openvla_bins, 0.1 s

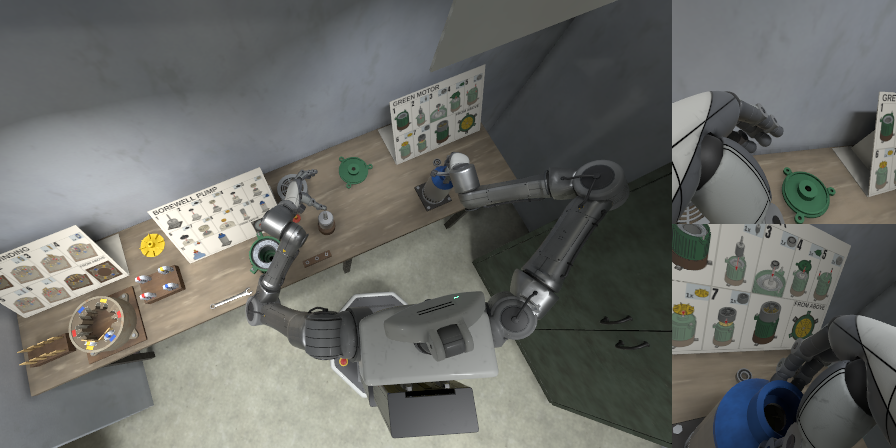R 413 -191 1317, -1 27 96, 33 -91 26, 46, tips 13 17 134, 27 78 136, 7 81 136, -11 47 60. L -58 -119 1228, 73 -6 68, 32 91 -27, 104, tips 8 15 130, 25 -117 132, 7 -117 133, -12 -118 128. Base. Camera 1436, -1 -28 -96

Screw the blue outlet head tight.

128 128 128 128 140 167 78 128 128 128 128 128 128 128 128 128 128 128 128 128 128 128 128 128 128 255 128 128 128 128 128 128 128 128 128 128 128 128 128 128 128
